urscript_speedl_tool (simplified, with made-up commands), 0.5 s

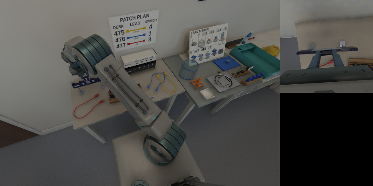R -393 607 567, -10 97 23, 93 1 37, 33. Base. Camera 766, 0 82 57, 100 0 0

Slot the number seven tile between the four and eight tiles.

speedl(in_tool([-0.006, 0.000, 0.025, 0.00, 0.00, 0.00]), a=5)
rq_move(190)
set_base([0.000, 0.000, 0.000])
